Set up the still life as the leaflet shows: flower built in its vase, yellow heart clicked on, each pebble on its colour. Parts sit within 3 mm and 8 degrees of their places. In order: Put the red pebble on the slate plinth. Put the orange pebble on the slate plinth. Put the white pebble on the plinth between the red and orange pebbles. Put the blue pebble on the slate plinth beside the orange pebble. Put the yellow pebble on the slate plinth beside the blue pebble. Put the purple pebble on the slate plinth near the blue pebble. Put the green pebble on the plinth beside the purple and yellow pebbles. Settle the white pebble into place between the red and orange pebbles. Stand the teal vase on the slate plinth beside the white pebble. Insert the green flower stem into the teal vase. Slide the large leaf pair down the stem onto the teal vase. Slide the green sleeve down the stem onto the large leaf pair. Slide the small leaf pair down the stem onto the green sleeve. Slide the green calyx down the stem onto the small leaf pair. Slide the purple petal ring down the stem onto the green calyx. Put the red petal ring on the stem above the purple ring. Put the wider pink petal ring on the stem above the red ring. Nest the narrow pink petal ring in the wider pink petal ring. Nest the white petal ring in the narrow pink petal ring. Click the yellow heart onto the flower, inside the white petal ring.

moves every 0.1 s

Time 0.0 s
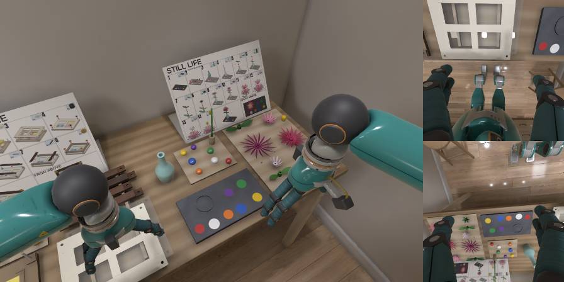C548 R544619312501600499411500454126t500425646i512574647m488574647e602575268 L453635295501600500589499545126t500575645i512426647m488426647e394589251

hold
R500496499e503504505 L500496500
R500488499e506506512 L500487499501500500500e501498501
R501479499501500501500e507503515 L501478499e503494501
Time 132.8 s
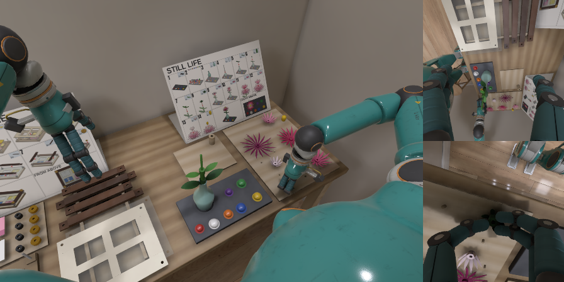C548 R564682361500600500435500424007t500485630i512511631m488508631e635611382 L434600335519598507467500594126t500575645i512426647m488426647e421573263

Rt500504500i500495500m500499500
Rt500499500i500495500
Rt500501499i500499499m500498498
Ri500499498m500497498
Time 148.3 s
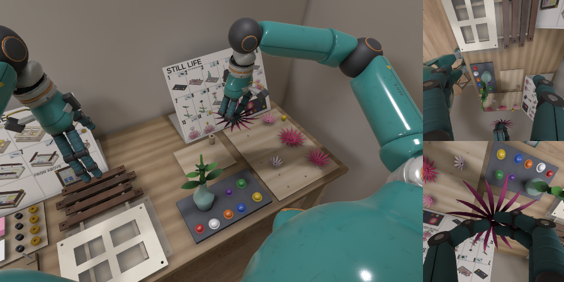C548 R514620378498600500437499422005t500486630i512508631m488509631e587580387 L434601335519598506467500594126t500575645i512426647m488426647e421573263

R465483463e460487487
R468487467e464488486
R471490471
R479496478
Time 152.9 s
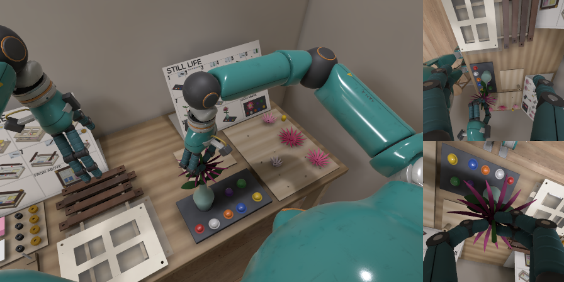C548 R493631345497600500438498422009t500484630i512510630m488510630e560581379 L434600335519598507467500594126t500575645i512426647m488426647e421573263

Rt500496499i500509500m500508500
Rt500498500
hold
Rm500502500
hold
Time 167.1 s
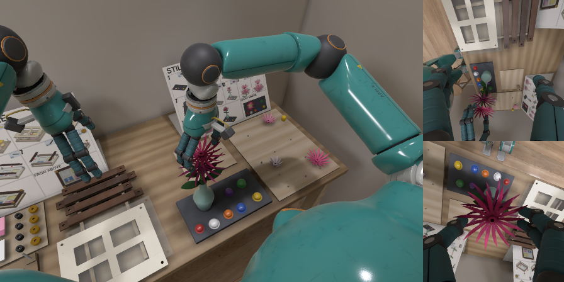C548 R494617344498600498436497423082t500449646i512548647m488547647e561573376 L434600335519598507467500594126t500575645i512426647m488426647e421573263

R500506500
R500512500
R500517500
R500518501
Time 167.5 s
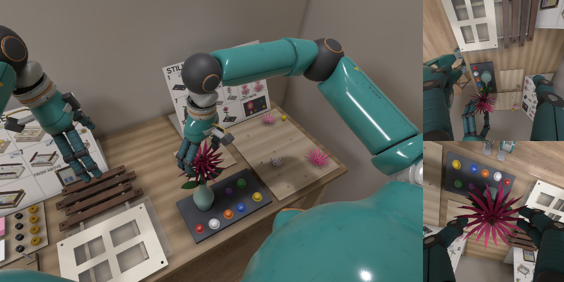C548 R494622344498600498436497423082t500449646i512548647m488547647e561575377 L434600335519598507467500594126t500575645i512426647m488426647e421573263

R500515500
R500510500
hold
R500501500
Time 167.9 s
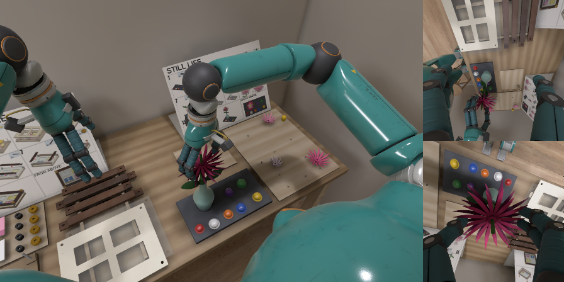C548 R494626344498600498436497423082t500449646i512548647m488547647e561578378 L434600335519598507467500594126t500575645i512426647m488426647e421573263

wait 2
Rt500501500i500499500m500501500
R500499500t500497500i500504500m500505500
Rt500493500i500509500m500509500
Rt500492500i500509500m500510500
Ri500507500
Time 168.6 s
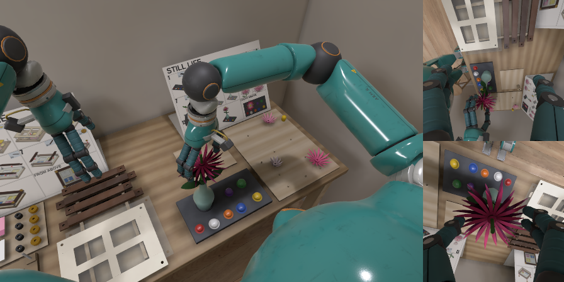C548 R494625344498600498436497423097t500442646i512556647m488556647e561578378 L434600335519598507467500594126t500575645i512426647m488426647e421573263

hold
hold
hold
hold
hold
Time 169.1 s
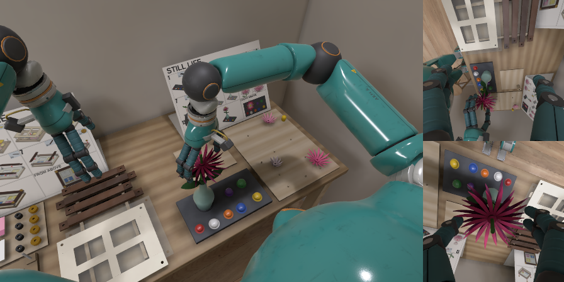C548 R494625344498600498436497423100t500441646i512558647m488558647e561578378 L434600335519598507467500594126t500575645i512426647m488426647e421573263

R500491500
R500481500
R500475500
R502473501
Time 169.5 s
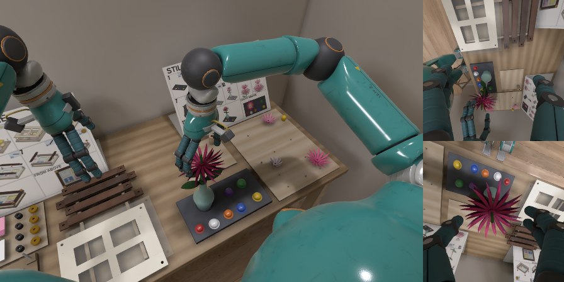C548 R494617344498600498436497423100t500441646i512558647m488558647e561575377 L434600335519598507467500594126t500575645i512426647m488426647e421573263

R510470504e512482499
R521472509500501500500
R535487515
R545505520500502500500
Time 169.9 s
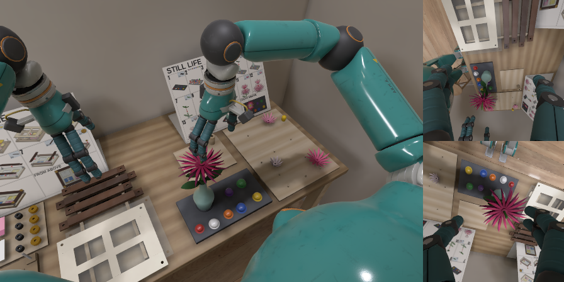C548 R505609349497600498436497424100t500441646i512558647m488558647e569569379 L433600335519598507467500594126t500575645i512426647m488426647e421573263

R548518522
R546523521499502500500
R545526520e551516514
R544528519499502500500e552514509
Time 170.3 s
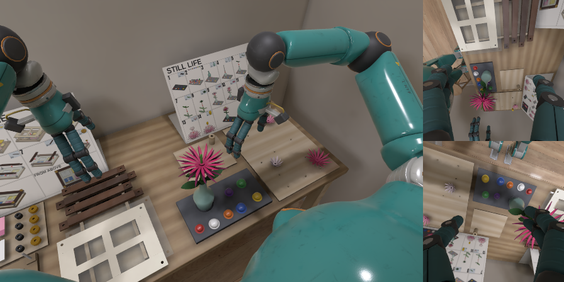C548 R525619357496600498433496425100t500441646i512558647m488558647e591576387 L434600335519598507467500594126t500575645i512426647m488426647e421573263

R544529519
R543529520500501500500
R543529520500502500500
R543529519
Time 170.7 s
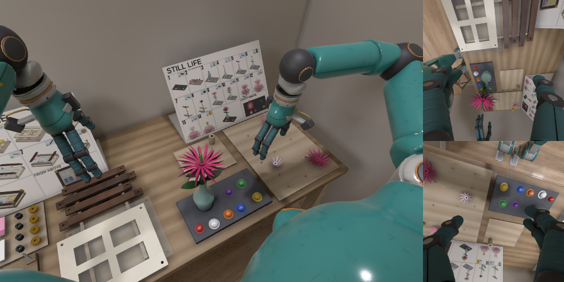C548 R544632366496600497431495427100t500441646i512558647m488558647e615583387 L434600335519598507467500594126t500575645i512426647m488426647e421573263

R543529519500502499500
R544529520
R544529520500501500500
R544529519499502500500
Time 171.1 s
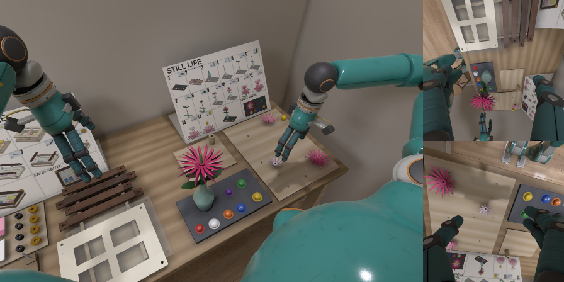C548 R563645374496600497430495429100t500441646i512558647m488558647e637587380 L434600335519598507467500594126t500575645i512426647m488426647e421573263

R544529519
R544529519500502500500
R543529520
R543530520500501500500
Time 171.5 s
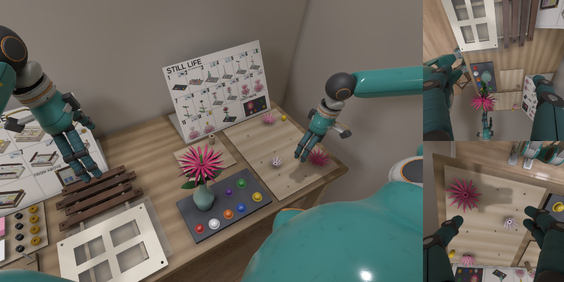C548 R582658382495600496428494431100t500441646i512558647m488558647e654585367 L434600335519598507467500594126t500575645i512426647m488426647e421573263

R540531518500502500500
R536531516
R525527511
R515521507
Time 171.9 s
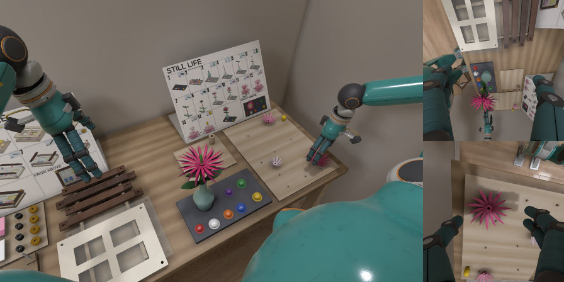C548 R595670387495600496427494432100t500441646i512558647m488558647e660583360 L434600335519598507467500594126t500575645i512426647m488426647e421573263

R506512503500501500500
hold
R500500499
hold
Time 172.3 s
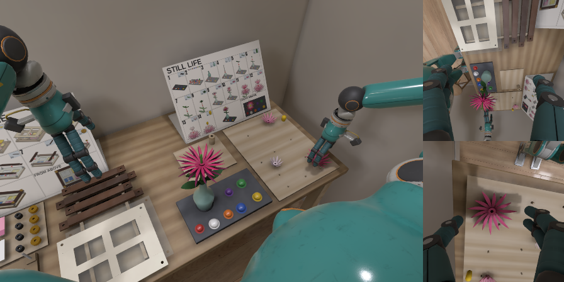C548 R596672388495600496427494432100t500441646i512558647m488558647e660583360 L434600335519598507467500594126t500575645i512426647m488426647e421573263

hold
hold
R500507499t500506500i500496500m500496500
R500514499
R500516499i500495500
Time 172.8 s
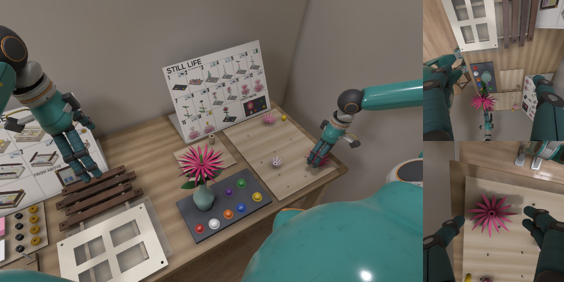C548 R596675387495600496427493432094t500445646i512555647m488555647e660584360 L434600335519598507467500594126t500575645i512426647m488426647e421573263

R500514500t500498500i500499500m500501500
R500509500t500500501i500499500m500499500
Rt500500499i500498500m500497500
R500500500t500501500m500499500
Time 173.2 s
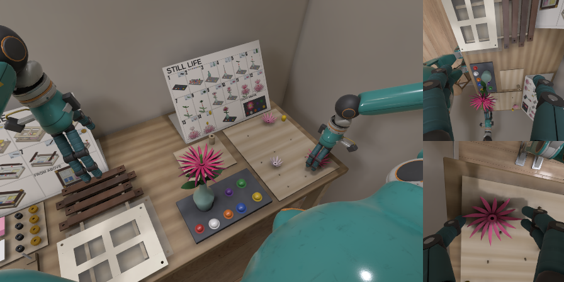C548 R596679387495600496427494432090t500446646i512552647m488553647e659586362 L434600335519598507467500594126t500575645i512426647m488426647e421573263

Rt500502500i500497500m500498500
R500500500500500499500i500499500
Rt500502500i500497500m500498500
R500500500500501500500t500510500i500489500m500490500
Rt500511500i500488500m500489500
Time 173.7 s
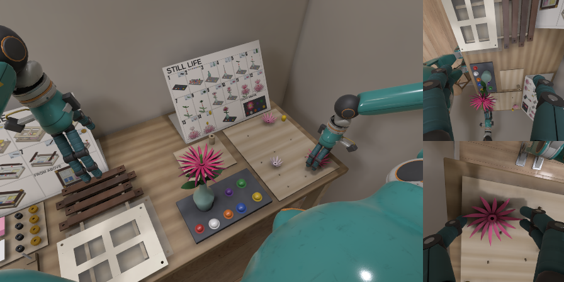C548 R596679387496600496426494433084t500449646i512549647m488550647e659586362 L434600335519598507467500594126t500575645i512426647m488426647e421573263

Ri500495500m500489500
Rt500506500i500496500m500496500
Rt500493500i500499500m500500499
Rt500496500i500496500m500498500
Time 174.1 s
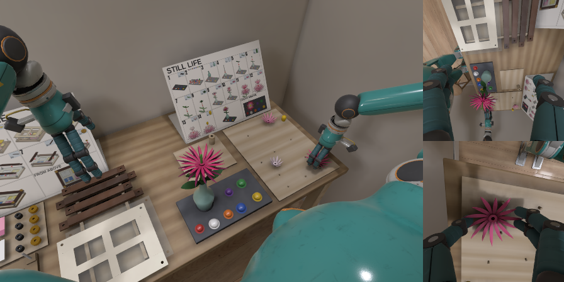C548 R596679387495600496426494433068t500457646i512541647m488542647e659586362 L434600335519598507467500594126t500575645i512426647m488426647e421573263

Rt500500499i500495500m500495500
hold
Rt500502500i500501500m500499500
Rt500501500i500499500m500499500
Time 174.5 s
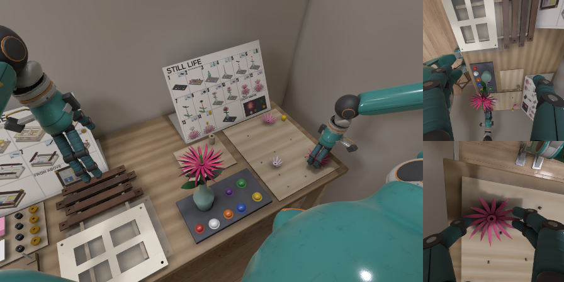C548 R596679387495600496426494433066t500455645i512538647m488539647e659586362 L434600335519598507467500594126t500575645i512426647m488426647e421573263

Rt500503500i500497500m500498500
hold
Rt500504500m500497500
hold
Rt500504500i500497500m500497500
R500499500
R500496500
R500492500
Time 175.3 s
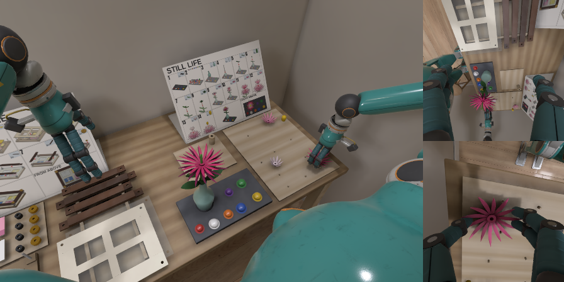C548 R596678387496600496426494433064t500457646i512537647m488537647e659586362 L434600335519598507467500594126t500575645i512426647m488426647e421573263

R500491500
R499491500
hold
R500498500
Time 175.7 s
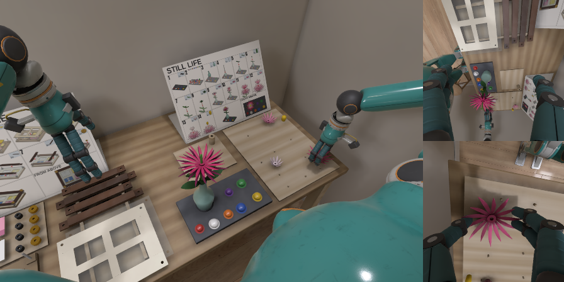C548 R596675387495600496426494433064t500457646i512537647m488537647e660584361 L434600335519598507467500594126t500575645i512426647m488426647e421573263

hold
hold
R500491500
R500481500500499500500
R499468500
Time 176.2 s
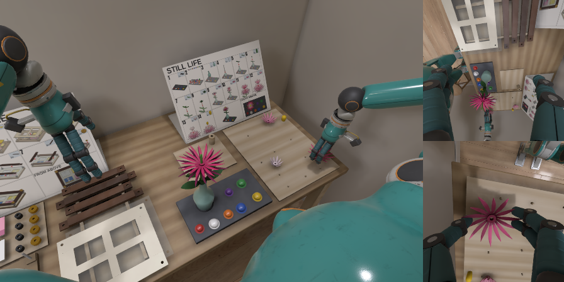C548 R596671387495600496426494433064t500457646i512537647m488537647e660583359 L434600335519598507467500594126t500575645i512426647m488426647e421573263

R497458499500498500500
R495450498500498499500
R492447497500498499500
R487446495500498500500
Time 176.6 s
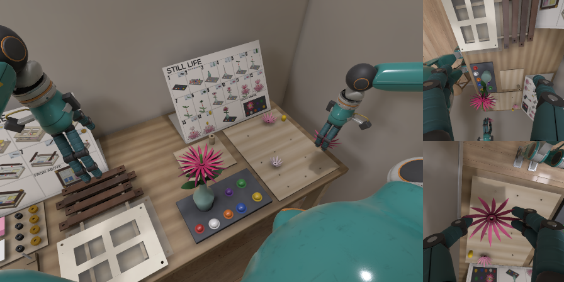C548 R594650386496600496428495431064t500457646i512537647m488537647e661577355 L434600335519598507467500594126t500575645i512426647m488426647e421573263

R482448494499498500500
R474452491499498500500
R466458488499497500500e478505528
R458469486
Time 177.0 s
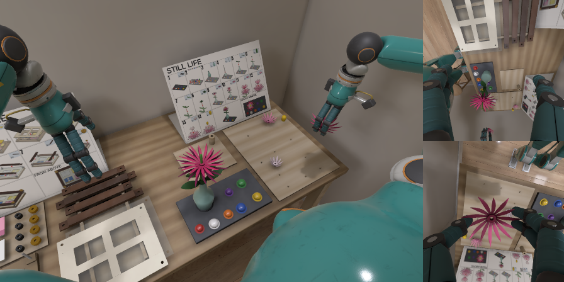C548 R583629383496600496431494428064t500457646i512537647m488537647e656579362 L434600335519598507467500594126t500575645i512426647m488426647e421573263

R452478484500498500500
R449486482500498500500
R448488481500498500500
R448489481499498500500
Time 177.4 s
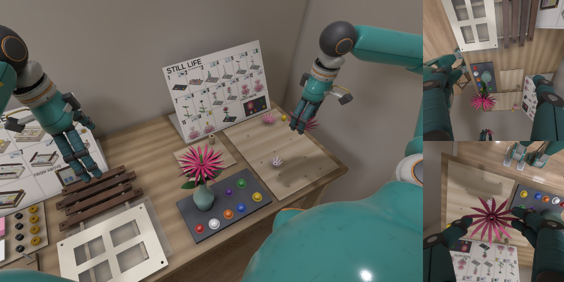C548 R562622376497600496433495426064t500457646i512537647m488537647e636581379 L434600335519598507467500594126t500575645i512426647m488426647e421573263

R448489481499498500500e443497523
R448489481500498500500e441492516
R447489481500497501500e441493511
R448489481500497501500e442493506
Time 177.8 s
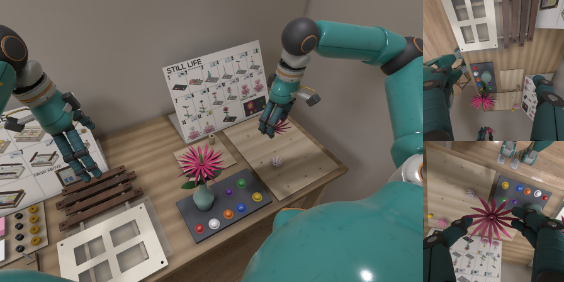C548 R539617368497600496436495424064t500457646i512537647m488537647e610579387 L434600335519598507467500594126t500575645i512426647m488426647e421572263

R448490481e444492501
R448489481500498500500e445491496
R448488481e444491491
R449490481500498501500e447491487
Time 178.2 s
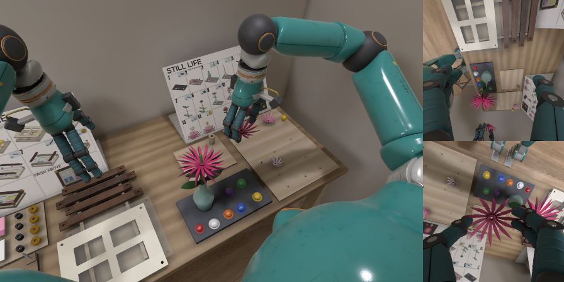C548 R517612360498600495438495422064t500457646i512537647m488537647e585575386 L434600335519598507467500594126t500575645i512426647m488426647e421573263

R449490482500497501500
R453491483
R458495485500498500500
R469500489
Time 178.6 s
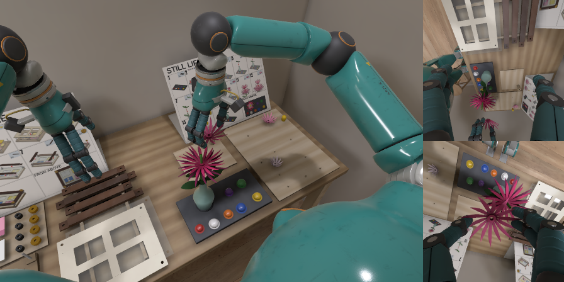C548 R496608353499600495440495420064t500457646i512537647m488537647e565572378 L434600335519598507467500594126t500575645i512426647m488426647e421573263

R480504493501499501500
R491503497
hold
hold
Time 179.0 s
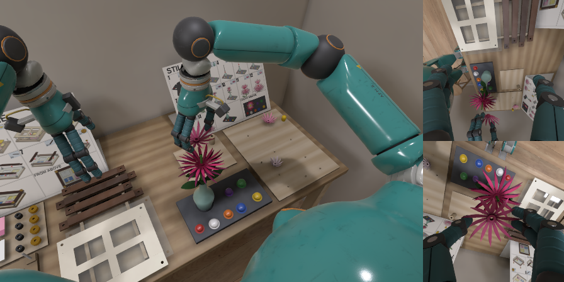C548 R491609351498600496441495419064t500457646i512537647m488537647e560573376 L434600335519598507467500594126t500575645i512426647m488426647e421573263

hold
hold
R502502496
R504503490
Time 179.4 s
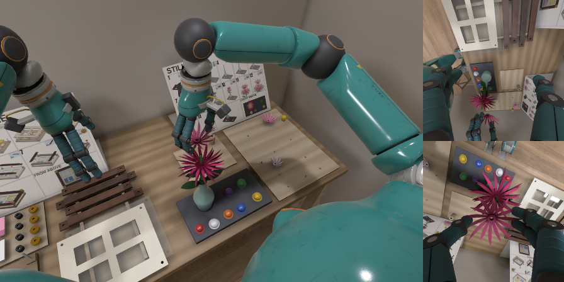C548 R491610350498600496441495419063t500457646i512537647m488537647e560573376 L434600335519598507467500594126t500575645i512426647m488426647e421573263

R506505486
R507506484e502499501
R505507488499500500500e504500502
R503508494
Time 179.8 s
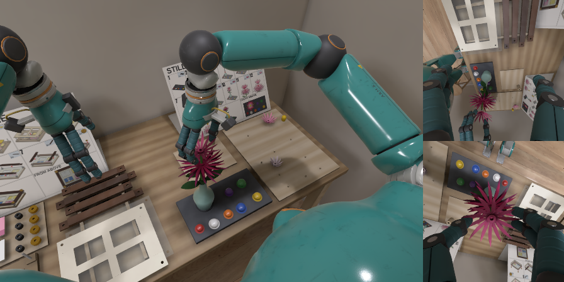C548 R493612344497600495441495419063t500457646i512537647m488537647e561573376 L434600335519598507467500594126t500575645i512426647m488426647e421573263

R501505498
hold
hold
R500500500
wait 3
R499501500
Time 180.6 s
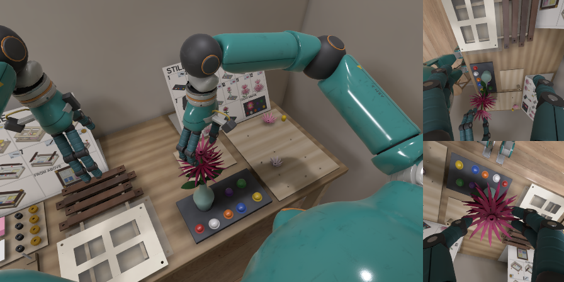C548 R494613344498600495441495419063t500457646i512537647m488537647e561573377 L434600335519598507467500594126t500575645i512426647m488426647e421573263

R499503501
R500504500
R500503500
R500503500
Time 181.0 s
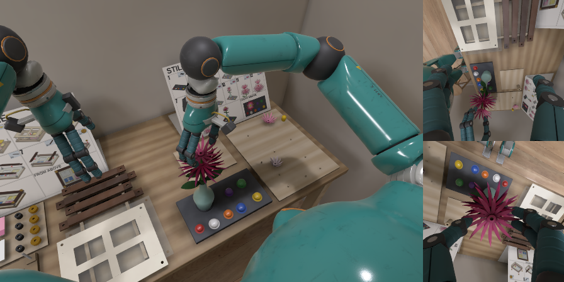C548 R493615344498600495441495419063t500457646i512537647m488537647e561574377 L434600335519598507467500594126t500575645i512426647m488426647e421573263

hold
R500501500
hold
hold
R500508500
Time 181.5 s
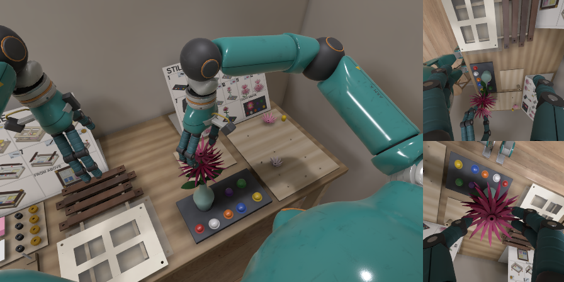C548 R493615344498600495441495419063t500457646i512537647m488537647e561575377 L434600335519598507467500594126t500575645i512426647m488426647e421573263

R500516500
R500518500
R500513500
R500507500
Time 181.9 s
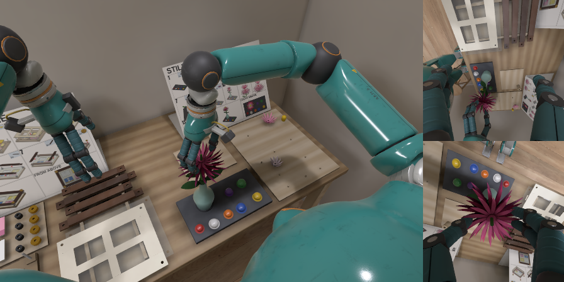C548 R493622344498600495441495419063t500457646i512537647m488537647e561578378 L434600335519598507467500594126t500575645i512426647m488426647e421573263

hold
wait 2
Rt500502500i500498500m500499500
R500499500t500499500i500499500m500499500
Rt500498500i500502500m500502500
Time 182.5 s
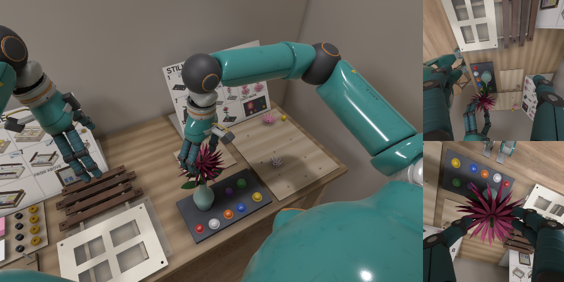C548 R493622344498600495441495419064t500456646i512537647m488538647e561578378 L434600335519598507467500594126t500575645i512426647m488426647e421573263

Rt500497500i500503500m500503500
Rt500496500i500505500m500505500
Rt500492500i500511500m500510500
Ri500511500m500511500
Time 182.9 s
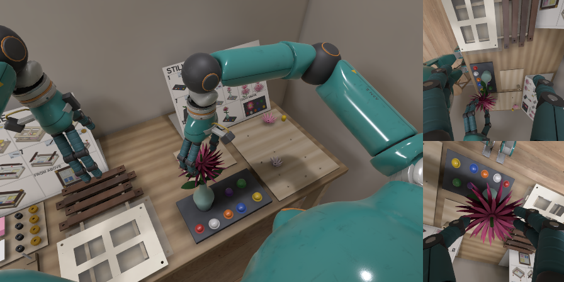C548 R493622344498600495441495419074t500451646i512542647m488542647e561578378 L434600335519598507467500594126t500575645i512426647m488426647e421573263

Rt500497500
hold
hold
R500491500t500504500i500498500m500497500
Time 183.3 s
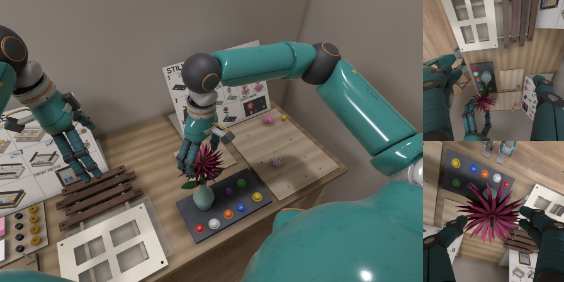C548 R493622344498600495441495419085t500448646i512550647m488550647e561578378 L434600335519598507467500594126t500575645i512426647m488426647e421573263

R501481500t500506500i500499500m500498500
R502473502500499500500t500503500i500498500
R504471506500497500500t500502500i500499500
R513477520500495500500t500502500m500499500
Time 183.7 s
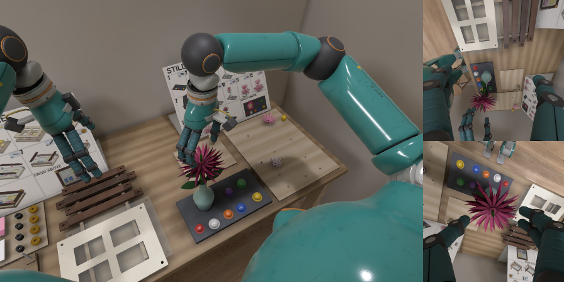C548 R494612345498600495443495418079t500452646i512548647m488549647e561574377 L434600335519598507467500594126t500575645i512426647m488426647e421573263

R523488534500494500500i500499500e532491512
R528504543500494500500t500499500e540496516
R529515543500493500500t500501500i500498500m500498500e539507517
R528523542500493500500t500498500i500499500m500499500e536517517
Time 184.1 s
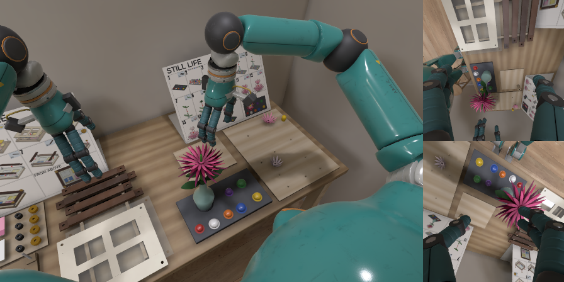C548 R506612361498600494451494413078t500453646i512548647m488548647e576573383 L434600335519598507467500594126t500575645i512426647m488426647e421573263

R527524541500493500500e535517514
R527526541500493500500
R527527540501493500500
R526528540501493500500
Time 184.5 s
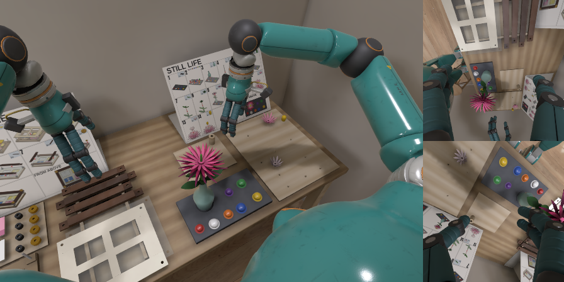C548 R517623379498600494460494408078t500452646i512547647m488547647e591581388 L434600335519598507467500594126t500575645i512426647m488426647e421573263

R526527540500493500500
R527527540500494500500
R527527540500494500500e526512502
R527527540501493500500
